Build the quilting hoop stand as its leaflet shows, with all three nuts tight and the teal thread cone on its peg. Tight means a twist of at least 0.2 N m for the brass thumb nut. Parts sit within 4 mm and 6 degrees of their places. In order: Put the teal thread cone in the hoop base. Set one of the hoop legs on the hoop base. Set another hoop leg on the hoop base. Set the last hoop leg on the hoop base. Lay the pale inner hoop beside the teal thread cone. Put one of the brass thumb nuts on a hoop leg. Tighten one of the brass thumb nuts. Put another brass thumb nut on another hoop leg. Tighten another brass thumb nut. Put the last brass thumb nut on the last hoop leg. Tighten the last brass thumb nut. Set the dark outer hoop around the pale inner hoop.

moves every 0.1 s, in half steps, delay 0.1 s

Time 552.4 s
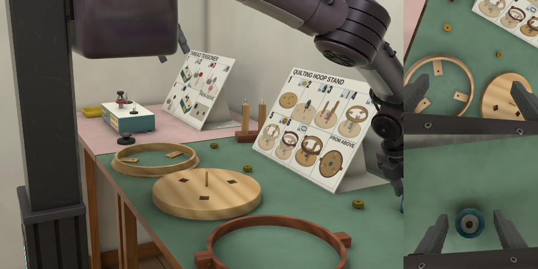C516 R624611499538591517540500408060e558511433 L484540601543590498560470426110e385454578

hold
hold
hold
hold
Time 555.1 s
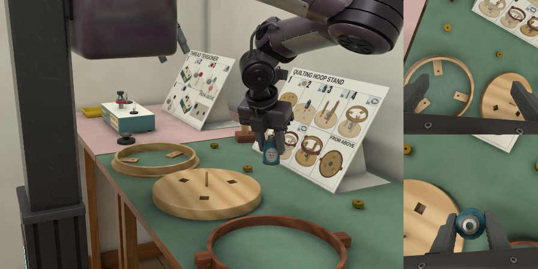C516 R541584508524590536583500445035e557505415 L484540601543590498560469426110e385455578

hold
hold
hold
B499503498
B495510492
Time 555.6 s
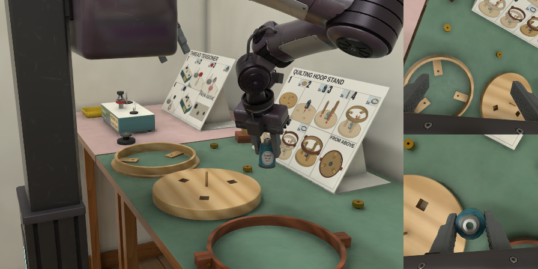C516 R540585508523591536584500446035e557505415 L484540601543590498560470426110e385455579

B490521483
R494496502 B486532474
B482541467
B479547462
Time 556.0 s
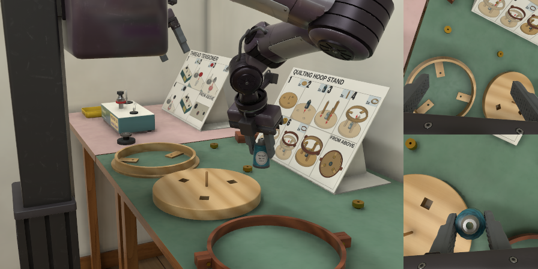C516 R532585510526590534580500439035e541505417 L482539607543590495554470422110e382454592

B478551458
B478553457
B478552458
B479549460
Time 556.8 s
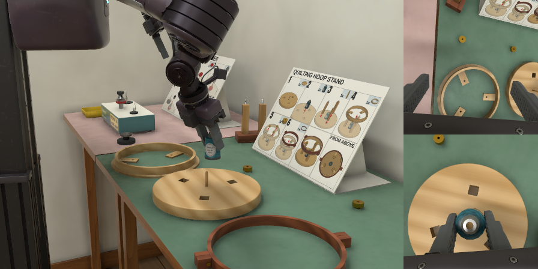C516 R507584524533590527564500423035e496505429 L480540629541590485535469412110e380455637

hold
hold
hold
hold
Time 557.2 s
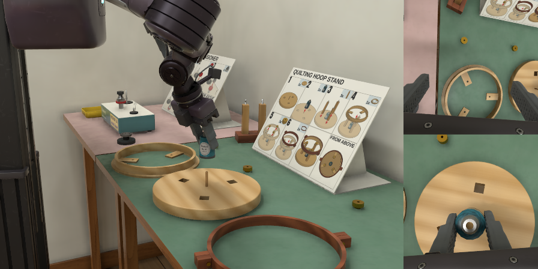C516 R507585524533591527564500423035e494505430 L481539629541590485535470411110e380455638

hold
hold
hold
hold
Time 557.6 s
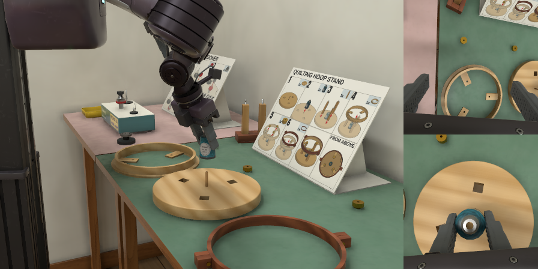C516 R506584524533591527564500423035e494505430 L480540630541590485535469411110e379455638

hold
hold
R497518497
R495534497
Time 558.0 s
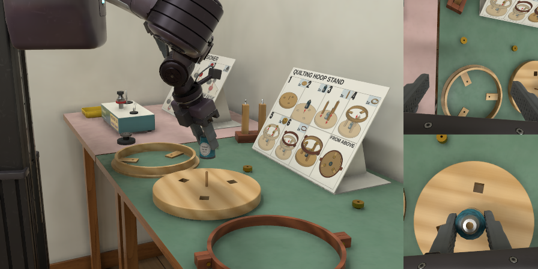C516 R507585524533590527564500423035e494506430 L480540629541590485535470411110e380455638

R495534497
R497528497500502500500 L498498499
R499514496
R497504497
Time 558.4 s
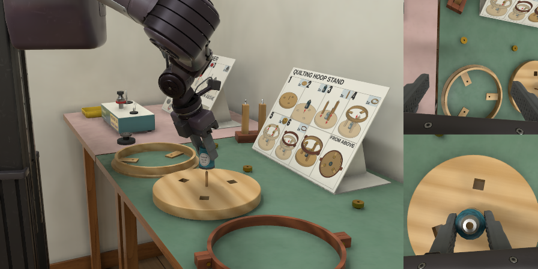C516 R506592524533591526563500422035e493508430 L480540630541590485535469411110e380455638

hold
hold
hold
R497502497
R497506497
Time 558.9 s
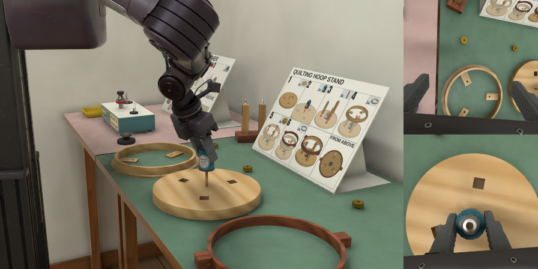C516 R506593523533591526563500422035e493508430 L480540630541590485535469411110e380455638

R497506497
R498506499
R499506498
R499506498
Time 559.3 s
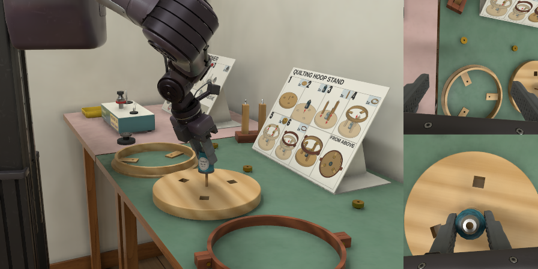C516 R506594523533591526563500422035e492509430 L480540630541590485535470411110e380455638

R498508499
R498510499
R497510497
R497510497
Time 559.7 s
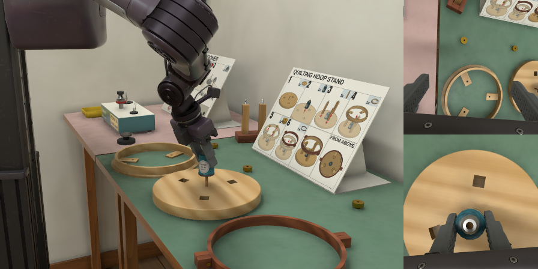C516 R506596523533591526563500422035e492510430 L480540630541590485535469411110e380455638

R498510499
R498510499
R497510497
R497510497
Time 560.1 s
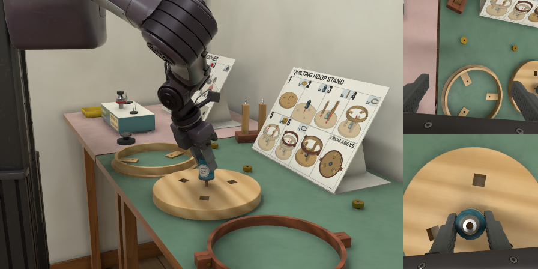C516 R506599523533591526563500422035e492510431 L480540630541590485535469411110e380455638

R498510499501500502500
R498510499
R498510499
R497510497
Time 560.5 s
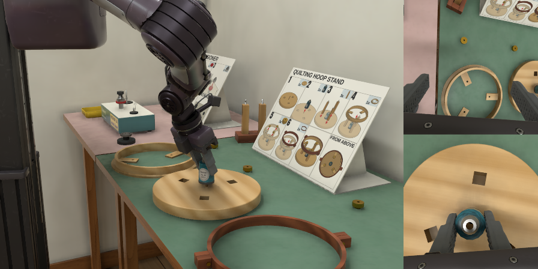C516 R506602523533591526563500422035e492511431 L480540630541590485535470411110e380455638

R497510497
R498510499
R498510499
hold
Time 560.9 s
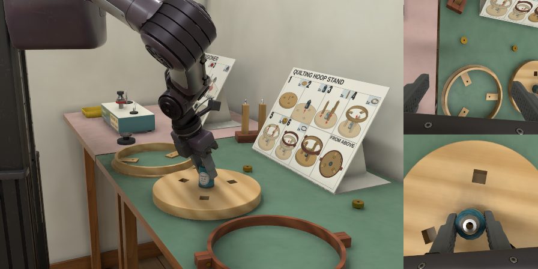C516 R506604523532591527563500422035e492512432 L480540630541590485535469411110e380454638

R497502497
hold
hold
R499498498
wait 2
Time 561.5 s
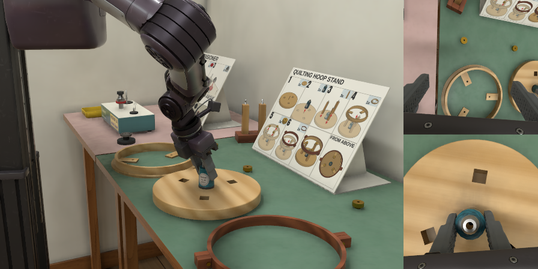C516 R506604524532591527563500422035e492512432 L480540630541590485535469411110e380455638

hold
R498500499500500500517
hold
hold
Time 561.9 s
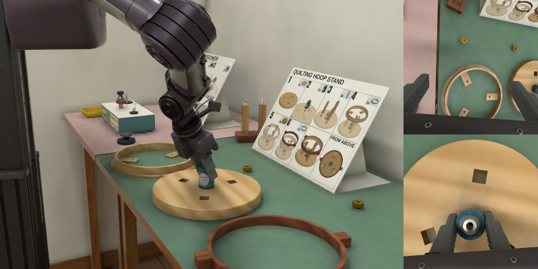C516 R506604524532591526563500422035e492512432 L480540630541590485535470411110e380455638

hold
hold
hold
R499496496 L501500498500500500460
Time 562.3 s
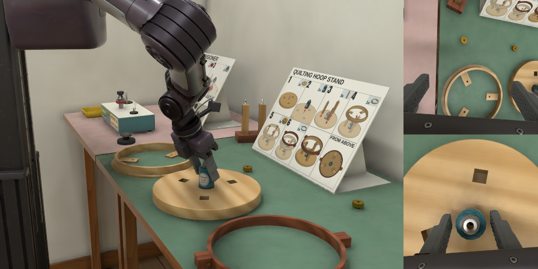C516 R506604524532591526563500422052e492512432 L480540630541590485535469411110e380455638

R494488494 L513508502502502499460
R489478491 L531520507506504498460
R486466488 L555534515510508499500
R486454481500502500500 L571542520514510498460
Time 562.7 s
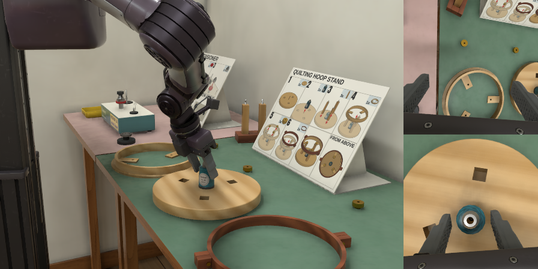C516 R504599522532591527563501422052e491510429 L488544632541590487531473409091e388458645

R488446462500514500500 L580548522514510498460
R492444438501528502500 L584550523514510498466
R495452416499536502500 L584550523516510497500
R498462402499538502478 L582550523516510497500
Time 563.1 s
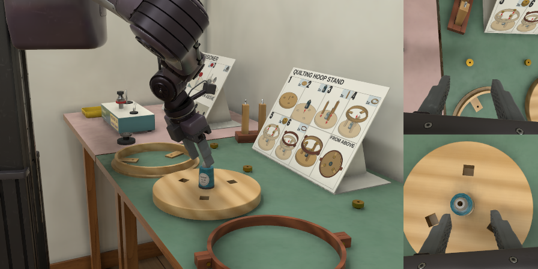C516 R503589512535591522551501414052e485505420 L504554637541591492525481405042e408470655

R500470396499538502500 L582552523515510495500
R500476396499538502500 L582552523515512495500
R502478395499538502500 L578552522516512497500
R502482397499538504500 L571550520514510498500
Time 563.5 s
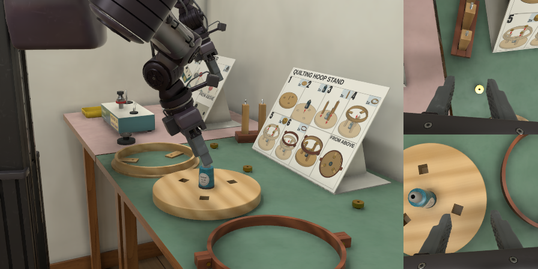C516 R503583490538592511524501403040e472496406 L523566642542591498516491402042e424485657

R503486399499536504500 L559544516511508497500
R502492403499534502500 L545538511510506497500
R504498417499530502500 L528528508508504498500
R505504434499524502500 L514520506506502498500
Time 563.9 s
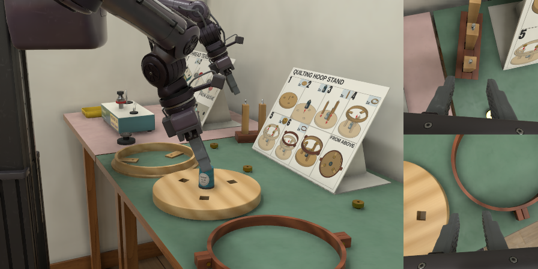C516 R504580466536593499495501400030e458487399 L536577646543590503510499400042e434494655

R504512457498516501500 L505510503e516500497
R503516476498510501500 Le510496499
R503510489 L500496500
R499502496500502500500
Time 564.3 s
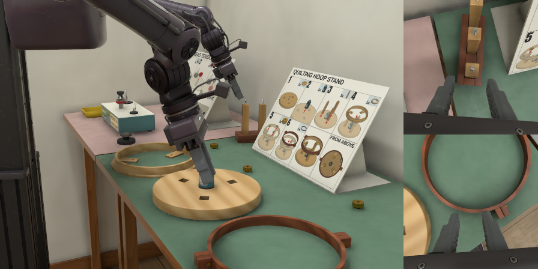C516 R506583460535593495486500401030e455486398 L536579646543590504509500400042e435493655

hold
hold
hold
hold
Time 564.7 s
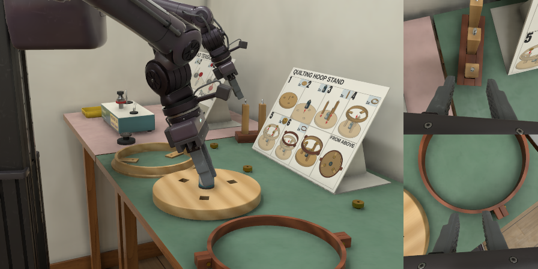C516 R506583460535593495485500401030e455486398 L537579646544590504509500400042e435493655

hold
L498496499
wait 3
L504514499
L512532498
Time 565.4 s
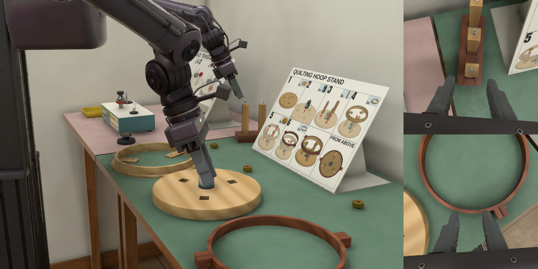C516 R505583460535593495485500401030e455486398 L537580646544590504509500400042e436494655

L518546499502498499500
L521550500
L519548501
L515538502
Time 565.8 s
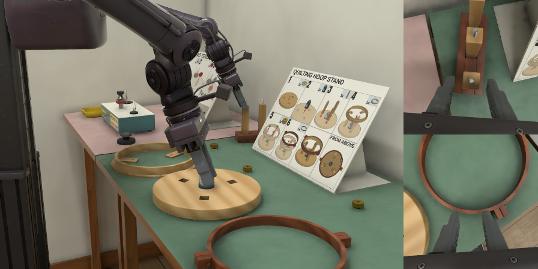C516 R506583460535593495485500401030e455486398 L542592646543590505510501401042e442500652

L511526501
L506518500500500500467
L504510499
hold
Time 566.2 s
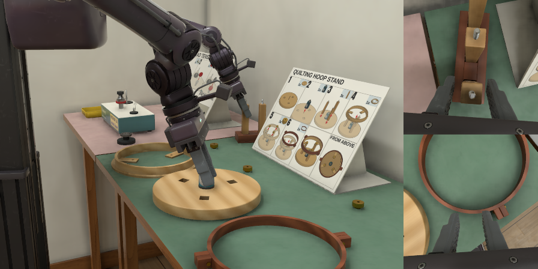C516 R506583460535593495485500401030e455486398 L544595647543590505510500401042e445503650

hold
L498498499
hold
hold
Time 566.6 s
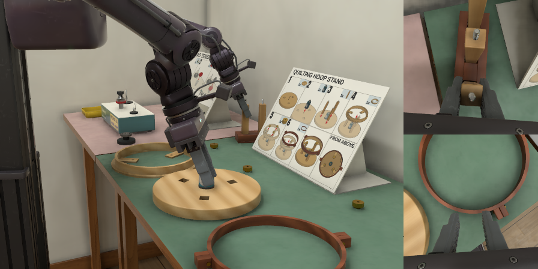C516 R506583460535593495485500401030e455486398 L544595647543590505510500401022e445503650

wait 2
L498488499
L498476499
L498460501
L500450494
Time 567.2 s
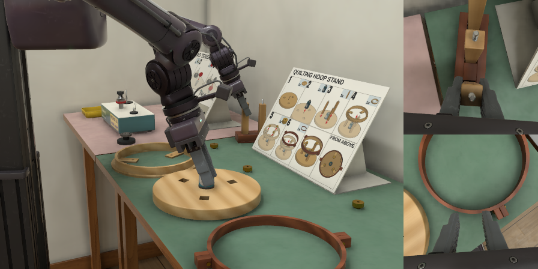C516 R506583460535593495485500401030e455486398 L544591647543590505510501401021e444501651

L505446463
L508450431500502500500
R499500498 L510456409500504500500
L509464397500504500500
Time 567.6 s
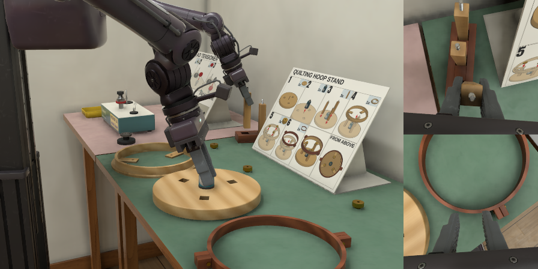C516 R506583460535593495485500401030e455486398 L546580634544590504509500400021e445500651

L505468392500504500500
L500472391500504500500
L495474393500504500500
L491476394500504500500
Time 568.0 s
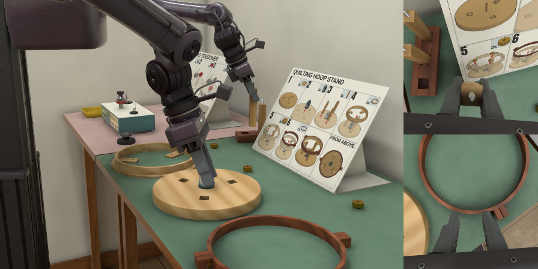C516 R506583460535593495485500401030e455486398 L547574610544590503506501400021e453503647

L488478393500504500500
L484478392500504500500
L480480393500504500500
L476482394500504500500e556508456
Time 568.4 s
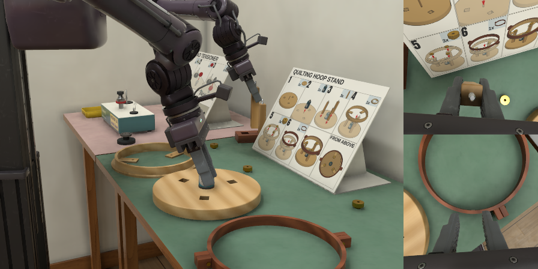C516 R506583460535593495485500401030e455486398 L545570589544590502503501400021e463507640

L474484393498504501500e563490452
L470484394499504502500e570470449
L464486396500504500500e571462443
L461488399500504500500e567458440
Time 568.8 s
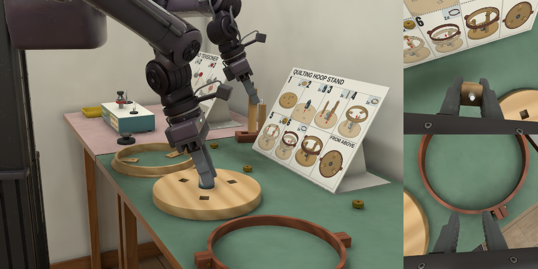C516 R506583460535593495485500401030e455486398 L538566562544590500500500400021e477501629

L457492398500504500500e566454430
L455494399500504500500e564448422
L451496402500504500500e557448412
L448500405499504502500e548444402
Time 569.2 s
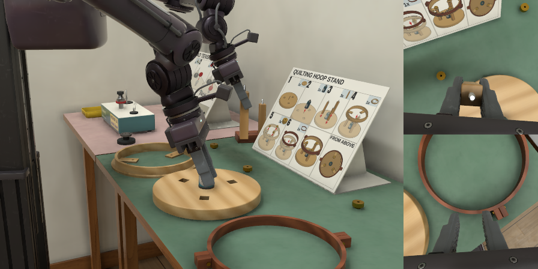C516 R506583460535593495485500401030e455486398 L529565539544590499496501400021e491490612

L444506406499504502500e540444398
L441512409500504500500e531450390
L438522414500504500500e517474390
L438532419500504500500e507508400
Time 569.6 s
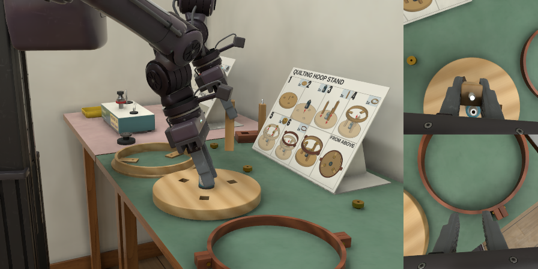C516 R506583460535593495485500401030e455486398 L517569518544590498493501400021e498481588

L441546430500504500500e499530413
L447556443
L461560462498504501500
L477556480
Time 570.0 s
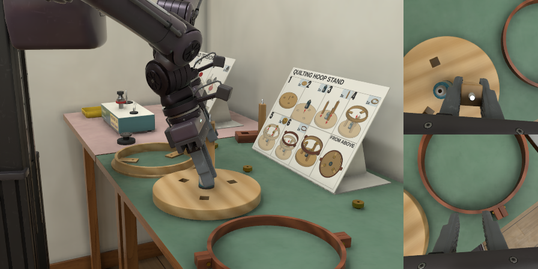C516 R506583460535593495485500401030e456486398 L506581505543590497491501400021e497488571

L488544493
L493530498499502498500
L494514500
hold
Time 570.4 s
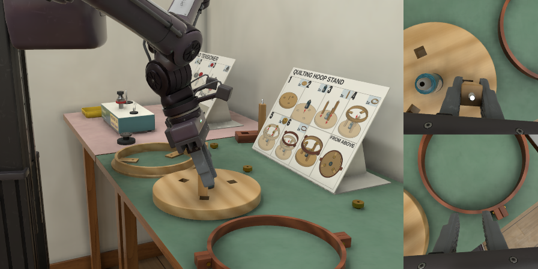C516 R506583460535593495485500401030e456486398 L505588503544590496490501401021e496493569

hold
hold
hold
hold
L499498504
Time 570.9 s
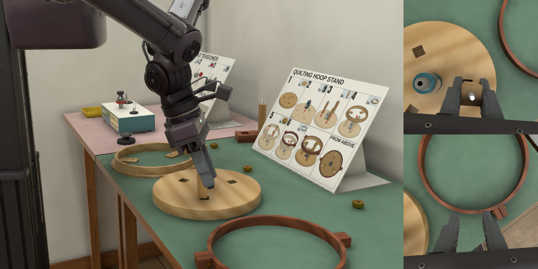C516 R506583460535593495485500401030e456486398 L505588504544590496490501401021e496493569

hold
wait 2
L499500504
L502502506
L502504506498500501500
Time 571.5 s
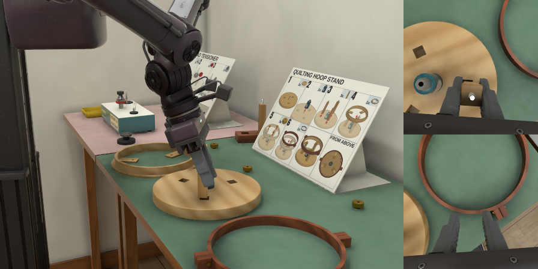C516 R506583460535593495485500401030e456486398 L505588504544590496490501401021e496493570

L501504504
L499504502
L499506502
L496508501
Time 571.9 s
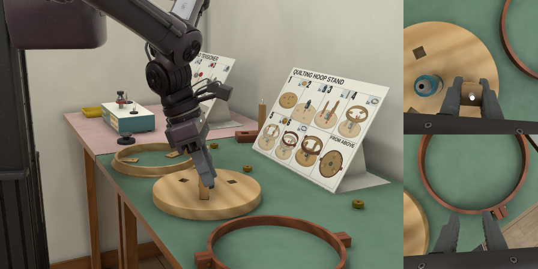C516 R506583460535593495485500401030e456486398 L506590505543590495490500401021e496493571

L496508501
L496510501
L497510503
L497510503
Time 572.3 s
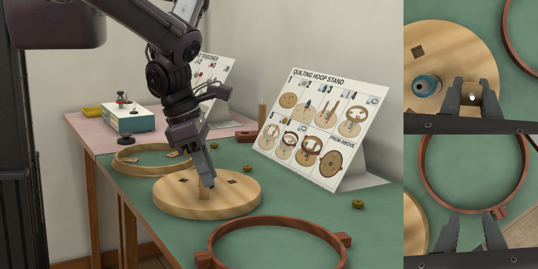C516 R506583460535593495485500401030e456486398 L506593505544590495490500401021e496494570

L497510503
L498508501
L498508501
hold
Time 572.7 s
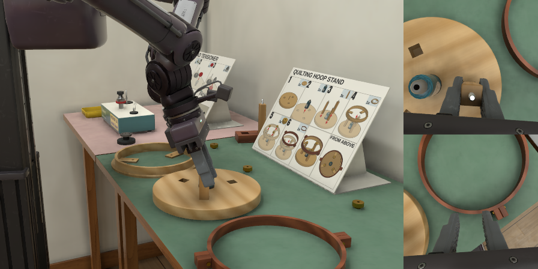C516 R506583460535593495485500401030e456486398 L506595504544590495490500401021e495496570

L497504503
hold
hold
L499498502
hold
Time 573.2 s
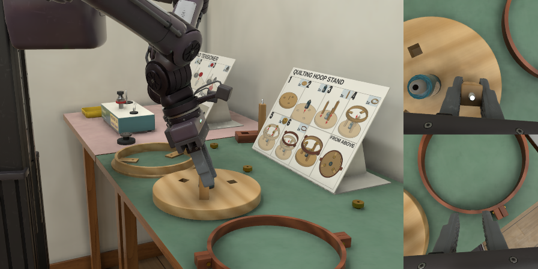C516 R506583460535593495485500401030e456486398 L506595505544590495490500401021e495496570

hold
hold
L498500501499500498515
hold
hold
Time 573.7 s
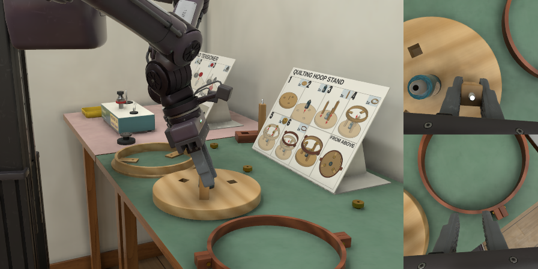C516 R506583460535593495485500401030e456486398 L506595505544590495490500401021e495496570

hold
hold
hold
L495496504500500500500
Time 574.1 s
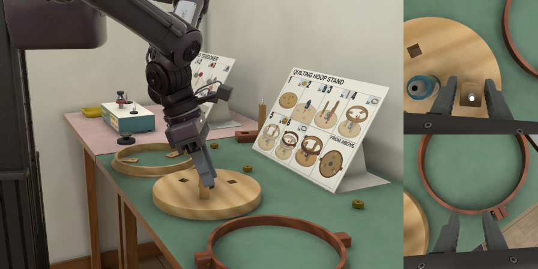C516 R506583460535593495485500401030e456486398 L506595504544590495490500401036e495496570

L490488503
L485478505
L480464504500500500500
L478450509
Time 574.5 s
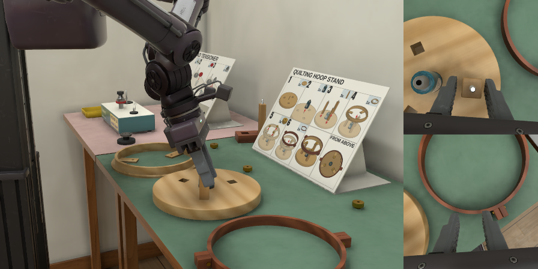C516 R506583460535593495485500401030e456486398 L503590505544590495489500401036e496494570

L484434522501498502500e508462514
L494426542e511426522
L506434567500496500500e512396534
L516448587500496500506e504392553
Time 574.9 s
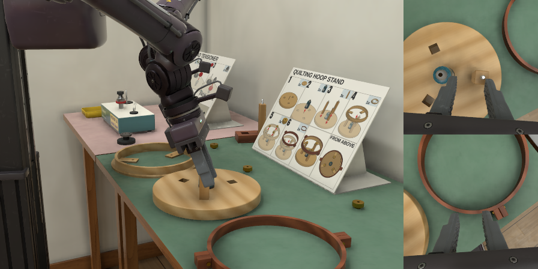C516 R506583460535593495485500401030e456486398 L502576513544590496491500400036e498479576

L523462597501496502500e497426580
L528474600501494502500e491458601
L531482601e483472608
L533486601501496502500e473476611
